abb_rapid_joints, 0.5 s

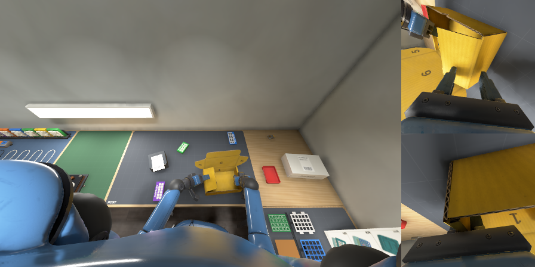R joints -1 -9 89 9 -50 -18, 480 -178 23, 50 13 -85, -26 96 0, 13. L joints -13 -19 100 39 -43 16, 411 40 83, 52 -57 -64, -17 67 -73, 54. Torso joints 805. Base. Camera 103 13 925, 62 10 -78, 16 -99 0
T_ROB_R: MoveAbsJ [-1.5,-8.6,88.6,9.1,-49.7,-18.0], vmax, fine, tool0;
T_ROB_R: g_MoveTo 13.1;
T_ROB_L: MoveAbsJ [-13.0,-19.4,100.0,39.4,-43.3,16.1], vmax, fine, tool0;
T_ROB_L: g_MoveTo 53.8;
Set_torso [805.1];
Set_base [0.0,0.0,0.0];

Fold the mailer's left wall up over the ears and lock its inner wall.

T_ROB_R: MoveAbsJ [-1.5,-8.7,87.7,10.0,-48.3,-18.2], vmax, fine, tool0;
T_ROB_R: g_MoveTo 4.2;
T_ROB_L: MoveAbsJ [-29.5,-15.0,101.8,-1.6,-51.2,50.2], vmax, fine, tool0;
T_ROB_L: g_MoveTo 51.0;
Set_base [0.1,-0.1,0.0];
